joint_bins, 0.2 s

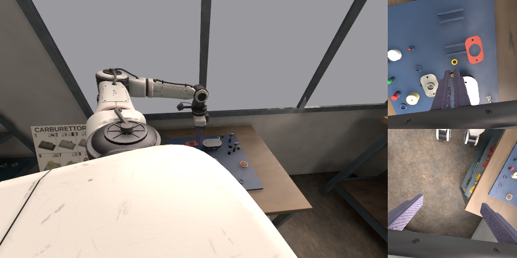R joints 132 5 -105 69 132 -97 61, 441 4 423, 0 0 -100, 0 100 0, 128. L joints 76 102 -89 105 89 -76 -13, 299 555 113, 1 0 -100, 28 96 0, 7. Torso joints 384. Base. Head 70 38. Camera 100 81 586, 27 74 -61, 94 -34 0

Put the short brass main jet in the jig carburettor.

128 128 128 128 128 128 128 255 129 152 125 130 133 130 105 9 128 128 128 128 128 128
